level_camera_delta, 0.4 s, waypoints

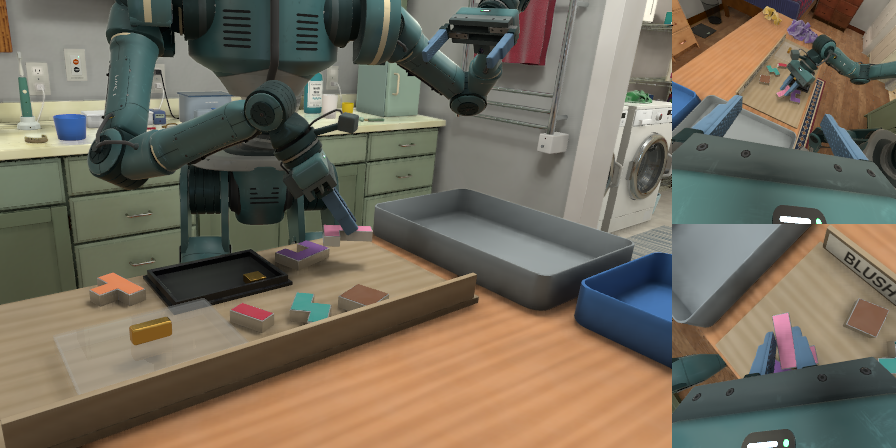R 32 271 788, 57 82 4, 6 0 -100, 24. L 211 24 964, -54 53 -65, -78 -2 63, 110. Base. Camera 355, 2 33 94, 100 -5 0

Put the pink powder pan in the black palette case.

R464501476500553500494 L500500500
